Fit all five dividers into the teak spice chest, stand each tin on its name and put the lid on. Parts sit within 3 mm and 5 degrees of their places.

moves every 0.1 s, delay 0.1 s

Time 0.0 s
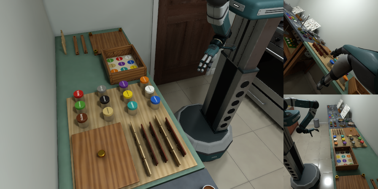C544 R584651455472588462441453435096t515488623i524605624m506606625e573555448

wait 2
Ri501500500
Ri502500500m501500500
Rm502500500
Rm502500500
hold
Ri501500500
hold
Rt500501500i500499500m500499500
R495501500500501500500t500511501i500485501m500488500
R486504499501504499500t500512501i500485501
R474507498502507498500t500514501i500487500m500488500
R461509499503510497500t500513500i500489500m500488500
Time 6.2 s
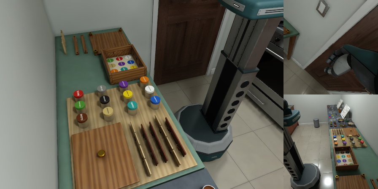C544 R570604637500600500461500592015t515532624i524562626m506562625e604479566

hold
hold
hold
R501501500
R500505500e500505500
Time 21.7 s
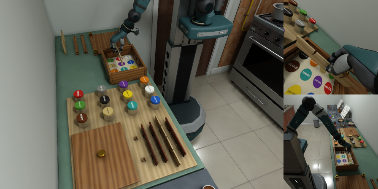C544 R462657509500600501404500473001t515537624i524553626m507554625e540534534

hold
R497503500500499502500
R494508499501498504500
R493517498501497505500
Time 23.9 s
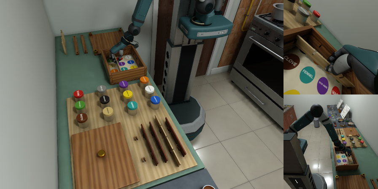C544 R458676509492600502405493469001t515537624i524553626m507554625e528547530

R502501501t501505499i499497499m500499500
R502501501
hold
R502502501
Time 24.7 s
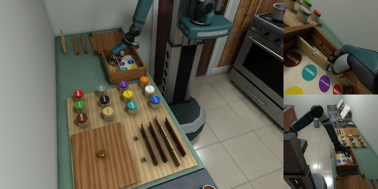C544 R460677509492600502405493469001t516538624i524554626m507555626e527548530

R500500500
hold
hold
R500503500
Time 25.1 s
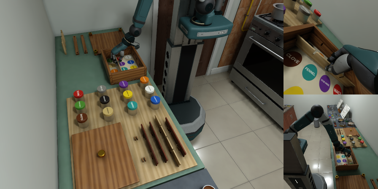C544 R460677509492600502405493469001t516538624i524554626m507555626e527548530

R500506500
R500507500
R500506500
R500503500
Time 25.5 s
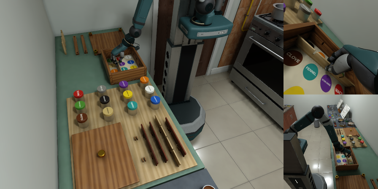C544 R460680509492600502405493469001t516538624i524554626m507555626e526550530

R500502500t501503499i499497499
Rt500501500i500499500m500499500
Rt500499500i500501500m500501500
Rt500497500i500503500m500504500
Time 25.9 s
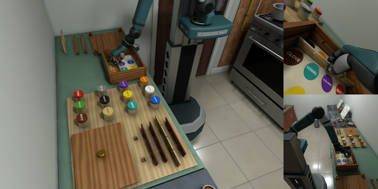C544 R459681509492600502405493469002t515537624i524554626m507555626e526550530

Rt500495500i500507500m500506500
Rt500493500i500509500m500507500
Rt500497500i500506499m500504499
Ri500502499
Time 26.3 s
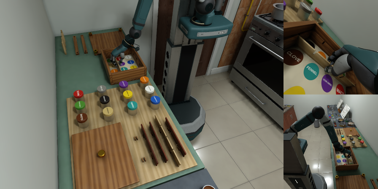C544 R459681509492600502405493469015t515532624i524561626m507561626e526550530

hold
hold
R501491500
R500481500
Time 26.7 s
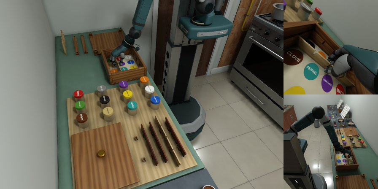C544 R460679509492600502405493469015t515532624i524562625m507562625e526549530

R500469500
R503461501
R516465506500501498500
R529476511499503497500
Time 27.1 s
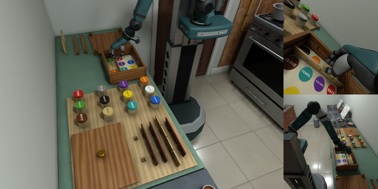C544 R463665511493600502405494470015t515532624i524562625m507562625e536538533

R537488514498504496500
R538497515499504495500
R530500512499504496500
R520500508499503497500
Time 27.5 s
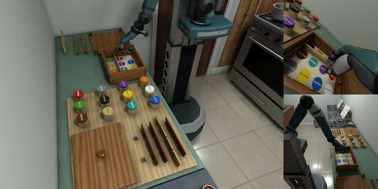C544 R478662516498600500403498476015t515532624i524562625m507562625e544530536

R510500505
hold
hold
hold
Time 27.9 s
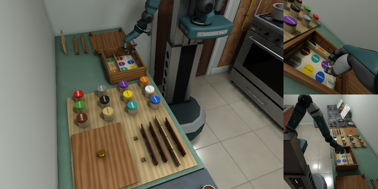C544 R481662517500600500403500477015t515532624i524562625m507562625e545529536

B502500501
B507500501
B514500501
B521500502
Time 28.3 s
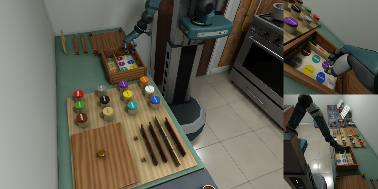C544 R481662514500600500403500477015t515532624i524562625m507562625e546530533

B529500503
R500500499 B536500503
B542500503
B548500504
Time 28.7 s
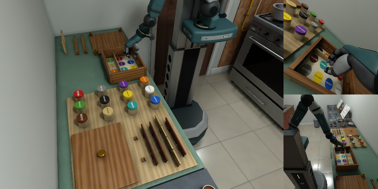C544 R485662501500600500403500476015t515532624i524562625m507562625e548530523

B553500505
B558500506
B562500506
B565500506
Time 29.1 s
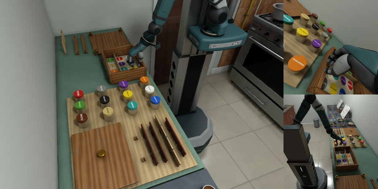C544 R492662472500600500403500474015t515532624i524562625m507562625e556530493

B567500507
B570501507
B571501507
B570500505
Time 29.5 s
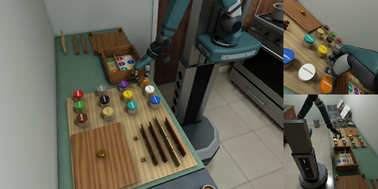C544 R502662440500600500404500472015t515532624i524562625m507562625e565530462

B570500505
B569500507
B567501507
B564501506
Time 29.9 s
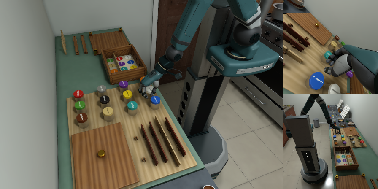C544 R512662409500600500405500470015t515532624i524562625m507562625e574530432

B560500504
B555500503
B550500505
B545500505
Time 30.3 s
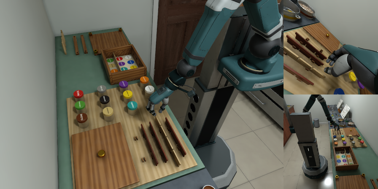C544 R520662384500600500405500469015t515532624i524562625m507562625e582530408

B539500504
B532500503
B525500502
B518500502
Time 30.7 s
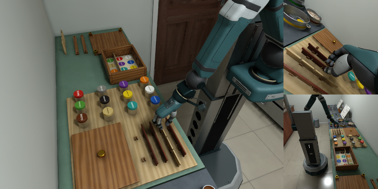C544 R524662370500600500405500468015t515532624i524562625m507562625e586530396

B510500501
hold
hold
hold
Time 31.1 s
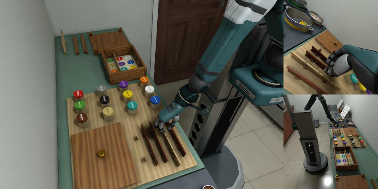C544 R526662367500600500405500468015t515532624i524562625m507562625e588530391

hold
R502509500
R503521501
R503532501500499500500
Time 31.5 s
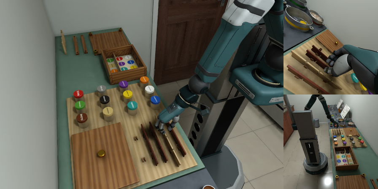C544 R526666367500600500405500468015t515532624i524562625m507562625e585532390

R504538501501499500500
R503533501
R502523501
R501512500
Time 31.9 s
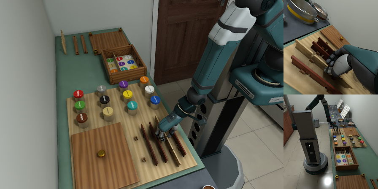C544 R528680367500600501406500467015t515532624i524562625m507562625e575542387

hold
hold
Rt500505500i500496500m500496500
hold
Rt500505500i500495500m500496500
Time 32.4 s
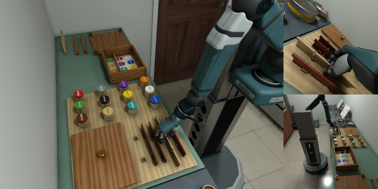C544 R528681367500600501406500467013t515533624i524561625m507561625e574543387

Rt500505500i500495500m500496500
Rt500505500i500495500m500496500
Rt500499500i500495500m500496500
Rt500502499i499499500m499500500
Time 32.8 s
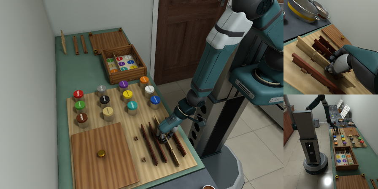C544 R528681367500600501406500467002t515538625i525555626m507556625e574543387

Rt500506498i499499499m499499499
R500499500
R500493500i499498499
R500484500
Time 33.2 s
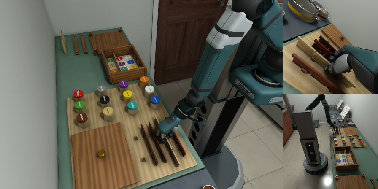C544 R528680367500600501406500467002t515539624i524555625m506556625e575542387

R500473500m500498499
R500465500
R501461500
R499461500
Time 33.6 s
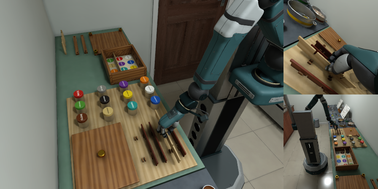C544 R527668367500600501406500467002t515539624i524555626m506555625e586531391

R495472498
R491485497
R493495497
hold
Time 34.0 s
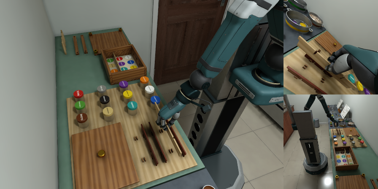C544 R525657366500600501406500467002t515539624i524555626m506555625e591527392

hold
hold
hold
B497500500
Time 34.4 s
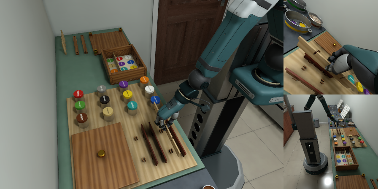C544 R525657366500600501406500467002t515539624i524555626m506555625e591527392

B490500500
B483500500
R499499502 B476500500
B469500500
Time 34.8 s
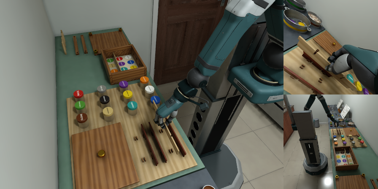C544 R523657371500600501406500467002t515539624i524555626m506555625e589527399

B463500500
R500500501 B457500499
B452500499
B447500500
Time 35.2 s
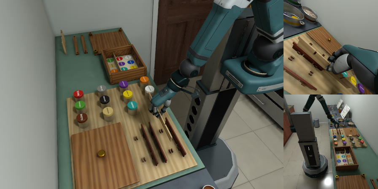C544 R518657388500600501406500467002t515539624i524555626m506555625e583527417

B442500500
B437500499
B435500499
B433500500
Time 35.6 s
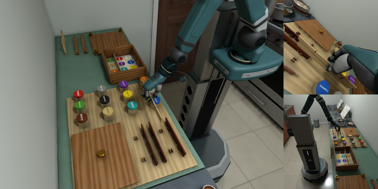C544 R509657413500600501406500467002t515539624i524555626m506555625e574527442

B430500500
B430500499
B429500499
B430500500
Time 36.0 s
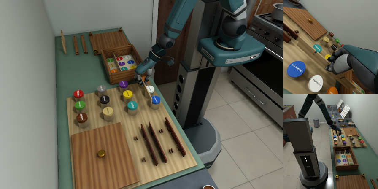C544 R499657442500600501405500467002t515539624i524555626m506555625e564527472

B430500500
B432500500
B434500499
B438500499
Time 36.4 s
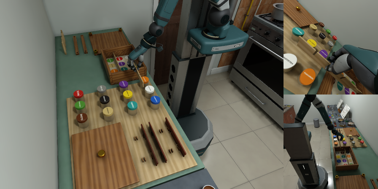C544 R489657471500600501405500467002t515539624i524555626m506555625e555527501

B441500500
B445500500
B451500500
B455500499
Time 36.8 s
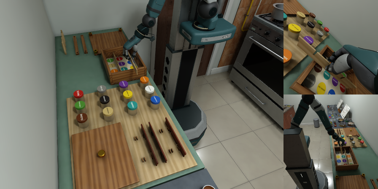C544 R481657496500600500405500468002t515539624i524555626m506555625e547527524

B461500500
B468500500
B474500500
B481500500
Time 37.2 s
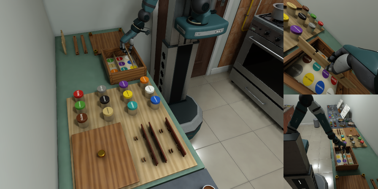C544 R476657511500600500405500468002t515539624i524555626m506555625e542527538

Rt500504499i500497499 B488500500
hold
hold
hold
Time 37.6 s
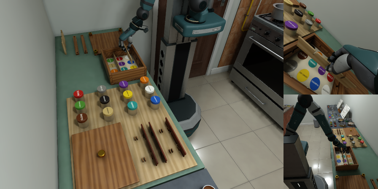C544 R475657515500600501405500468002t515539625i524555625m506555625e541527541

hold
hold
R500504499499500502500
R500509498499499504500
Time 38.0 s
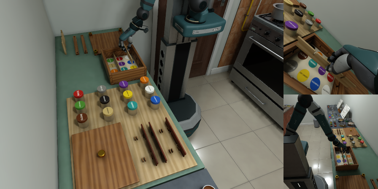C544 R475657515499600500405499468002t515539625i524555625m506555625e541528541

R499517498499499505500
R499522499499499505500
R499520499
R500515500
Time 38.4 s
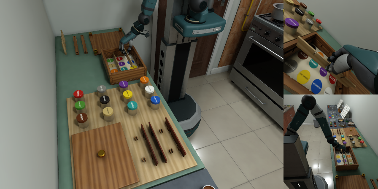C544 R474665514493600499406493466002t515539625i524555625m506555625e534533538

R501508500
hold
hold
R500501500
R499502500
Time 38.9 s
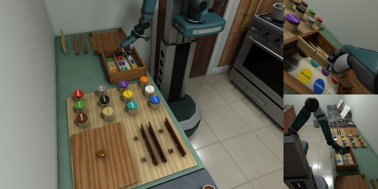C544 R474668514492600499406493466002t515539625i524555625m506555625e532535537

R499504499
R500506500
R500509500
R500511500
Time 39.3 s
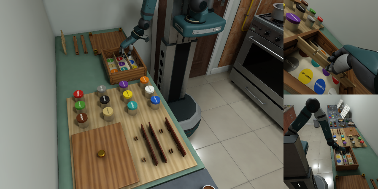C544 R474670514493600499406493466002t515539625i524555625m506555625e530537537

R500512500
R500511500
R500509500
R500506500
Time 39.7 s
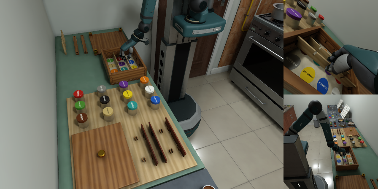C544 R474675514493600499406493466002t515539625i524555625m506555625e526541535

R501503500
R502501501
R502501501
R502501501
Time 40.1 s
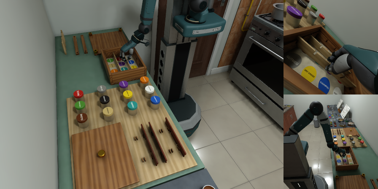C544 R474676514492600499406493466001t515539624i524555625m506555625e526541535

R503502501
R503502501
R502502500
R502501500
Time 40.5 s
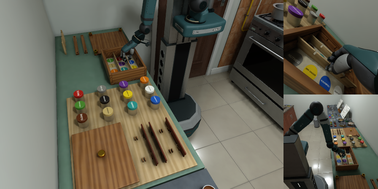C544 R475677514492600499406493466001t514539625i524555625m506555625e526541535

hold
hold
R500503500
R500506501
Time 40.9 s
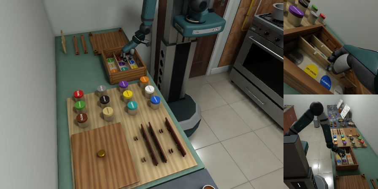C544 R476678514493600499406493466001t514539624i524555625m506556625e525542535

R500506501
R500505500
R500504500
Rt501503499
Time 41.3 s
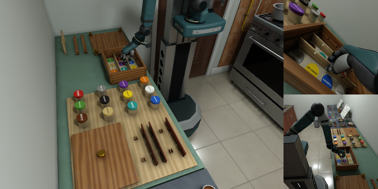C544 R476680515493600499406493466001t514539624i524555625m506556625e524544535

R500501500t500501500i500499500m500499500
Rt500499500i500501500m500501500
Rt500497500i500503500m500504500
Rt500495500i500505500m500506500
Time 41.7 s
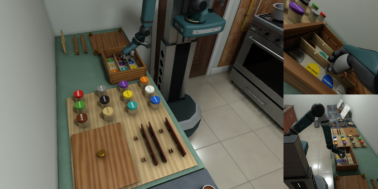C544 R476681515493600499406493466004t514537625i524556626m506557625e523544534

Rt500494500i500506500
Rt501496500i500504500
hold
hold
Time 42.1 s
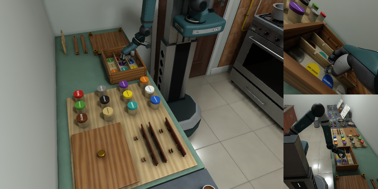C544 R476681515493600499406493466015t515532625i524562626m506562625e523544534

hold
R500491500
R500481500
R500468500
R500460497499500500500
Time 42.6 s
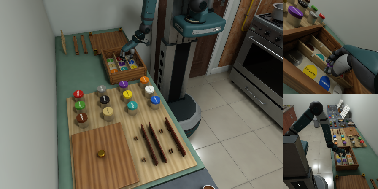C544 R475672515492600499406492466015t515532625i524562626m506562625e529538536

R496466483497501500500
R492477468494501499500
R489489457492501499500
R487497452491501499500
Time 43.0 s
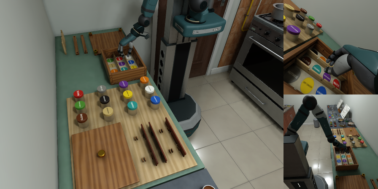C544 R472662502493599491406491468015t515532625i524562626m506562625e536532534

R488500450490501499500
R489500450490502499500
R489500451490502499500
R488500450490502498500
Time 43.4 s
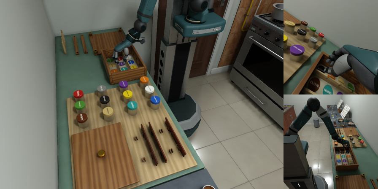C544 R467662480495597477405488472015t515532625i524562626m506562625e534538526

R488501450490503498500
R488501450490503498500
R489500450490503498500
R489500451490503497500
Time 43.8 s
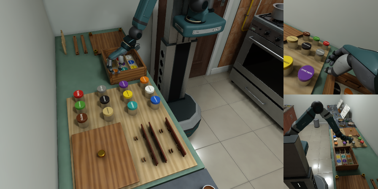C544 R462662458498593463403489478015t515532625i524562626m506562625e531545517

R488500452490504497500
R487500451489504497500
R488501451490504497500
R488501452490504496500
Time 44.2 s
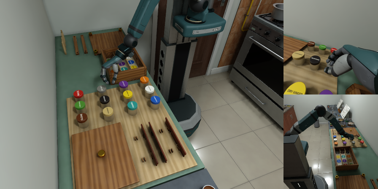C544 R457662436501586450402492485015t515532625i524562626m506562625e529555508

R488500451490504496500
R487501452490504496500
R488501454490504496500
R489501458491504496500
